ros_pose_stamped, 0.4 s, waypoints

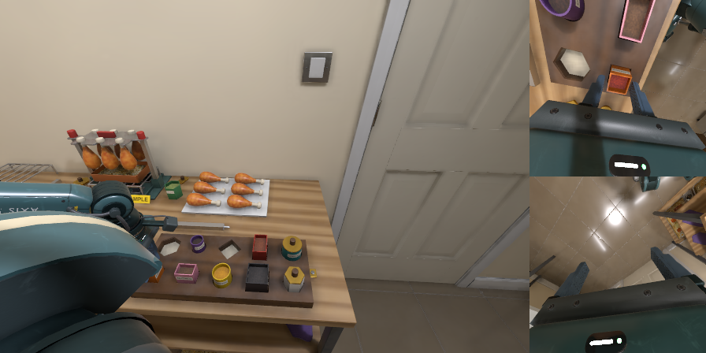R 330 -399 330, 0 0 -100, 0 100 0, 110. L 186 445 61, 1 -1 -100, -86 -51 0, 45. Base. Head 34 34. Camera 102 50 524, 68 46 -57, 56 -83 0
right_pose: {position: {x: 0.3300, y: -0.3992, z: 0.3304}, orientation: {x: 0.000, y: 1.000, z: 0.000, w: 0.000}}
right_gripper: {position: 0.1100}
left_pose: {position: {x: 0.1856, y: 0.4446, z: 0.0614}, orientation: {x: 0.870, y: -0.493, z: 0.004, w: 0.001}}
left_gripper: {position: 0.0451}
base: {forward: 0.0000, left: 0.0000, turn_left: 0.000}
head: {pan: 0.599, tilt: 0.602}

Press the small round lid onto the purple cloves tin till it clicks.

right_pose: {position: {x: 0.3298, y: -0.3991, z: 0.3305}, orientation: {x: 0.000, y: 1.000, z: 0.000, w: 0.000}}
left_pose: {position: {x: 0.1612, y: 0.4949, z: 0.0896}, orientation: {x: 0.836, y: -0.548, z: 0.002, w: 0.005}}
